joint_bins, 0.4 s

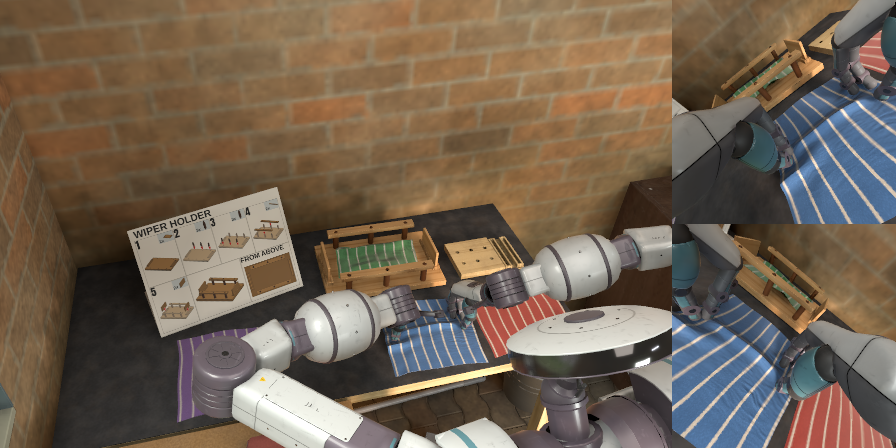R joints 138 51 -112 131 49 -71 89, 647 -128 21, -1 1 -100, 100 2 -1, 14, tips 21 47 153, 30 89 155, 6 74 154. L joints 132 45 -105 125 51 -66 76, 677 61 22, 0 0 -100, -97 26 0, 9, tips 21 -48 154, 30 -63 155, 6 -93 155. Torso joints 296. Base. Camera -265 565 1261, 73 -26 -63, -35 -94 -1

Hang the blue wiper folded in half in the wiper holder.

128 128 129 127 132 129 126 96 128 109 127 128 129 128 128 140 128 128 128 128 126 132 129 126 67 128 146 128 129 110 128 128 130 128 128 128 128 128
